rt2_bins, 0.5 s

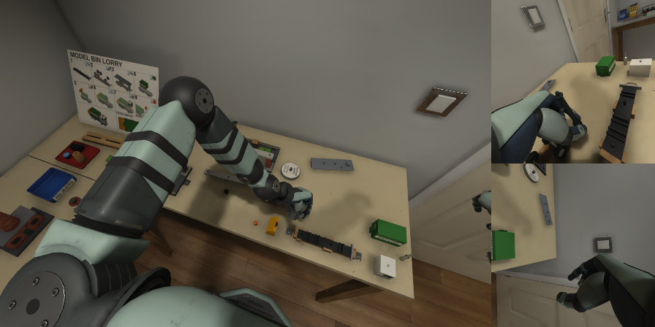R 475 -398 1111, 21 -42 -88, 90 43 1, 15, tips 13 20 105, 13 59 105, 5 36 63, -9 34 55. L 441 -54 920, -23 -40 -89, -87 50 0, 3, tips 13 -27 104, 13 -48 105, 6 -37 58, -8 -35 51. Base. Head 21 55. Camera 123 24 1568, 54 21 -82, 35 -94 0

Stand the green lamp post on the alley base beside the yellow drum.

0 128 128 128 128 128 128 209 128 128 128 128 128 128 128 128 128 128 128 128 119 223 138 128 128 183 255 128 128 128 128 128 128 128 128 127 128 128 128 128 128 128 128 128
